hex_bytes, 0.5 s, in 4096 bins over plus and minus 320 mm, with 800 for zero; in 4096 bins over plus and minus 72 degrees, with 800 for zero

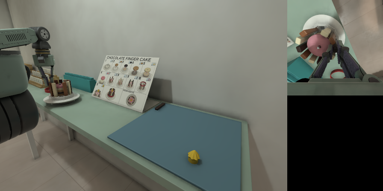R -523 172 725, 0 100 0, -90 0 -44, 11. Base. Camera 295, 1 32 95, 100 -2 0

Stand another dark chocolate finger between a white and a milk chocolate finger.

800800800800800800D20800800800
